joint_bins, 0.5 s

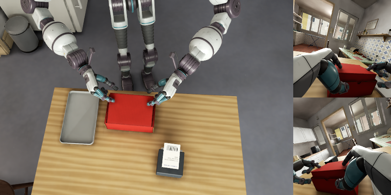R joints -7 44 -8 125 24 -15 69, 533 -201 117, 42 75 -51, 90 -30 30, 36, tips 22 20 154, 22 99 155, 9 54 92. L joints 31 40 -43 113 56 -23 36, 589 -24 118, 1 -82 -58, -93 20 -30, 39, tips 21 -17 153, 21 -98 155, 9 -54 93. Torso joints 541. Camera 1110 -155 1295, -40 9 -91, 20 98 1

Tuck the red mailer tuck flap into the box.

130 130 123 123 133 126 132 86 128 128 128 127 128 127 128 128 128 129 127 125 123 132 124 130 83 128 128 128 128 128 128 128 128 128 129
